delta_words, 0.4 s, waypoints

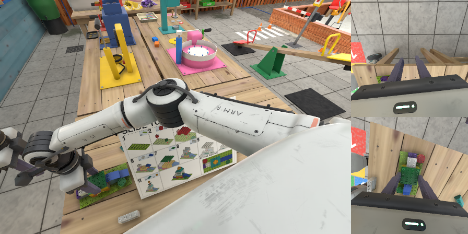R -294 547 152, 0 100 0, -46 0 89, 62. L -517 531 200, 0 100 0, -46 0 89, 41. Base. Head -29 50. Camera 610, 0 77 64, 100 0 0

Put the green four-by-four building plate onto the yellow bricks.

R left 2 up 6 tipaway 0 open 10 L right 0 B500500500
